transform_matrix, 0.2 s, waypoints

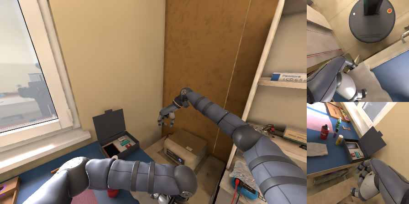R 655 -201 970, 0 0 -100, 31 95 0, 28, tips 15 20 124, 21 78 125, 5 48 120, -10 38 59, -21 37 54. L 377 -83 794, 60 47 -64, 51 39 76, 47, tips 15 -10 124, 21 -71 125, 4 -74 125, -10 -38 58, -21 -38 54. Base. Camera 142 -19 1304, 93 -19 -33, -20 -98 0
right matrix: -0.950 0.312 0.002 0.655 0.312 0.950 -0.001 -0.201 -0.002 0.000 -1.000 0.970; gripper: 0.028; thumb: 0.015 0.020 0.124; index: 0.021 0.078 0.125; middle: 0.005 0.048 0.120; ring: -0.010 0.038 0.059; little: -0.021 0.037 0.054
left matrix: -0.612 0.511 0.604 0.377 0.791 0.393 0.469 -0.083 0.002 0.765 -0.644 0.794; gripper: 0.047; thumb: 0.015 -0.010 0.124; index: 0.021 -0.071 0.125; middle: 0.004 -0.074 0.125; ring: -0.010 -0.038 0.058; little: -0.021 -0.038 0.054
base: 0.000 0.000 0.000

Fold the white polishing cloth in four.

right matrix: -0.950 0.312 0.003 0.655 0.312 0.950 -0.001 -0.201 -0.003 0.000 -1.000 0.971; thumb: 0.015 0.020 0.125; little: -0.021 0.038 0.054
left matrix: -0.612 0.510 0.605 0.378 0.791 0.393 0.470 -0.083 0.002 0.766 -0.643 0.804; middle: 0.004 -0.073 0.125; ring: -0.010 -0.038 0.059
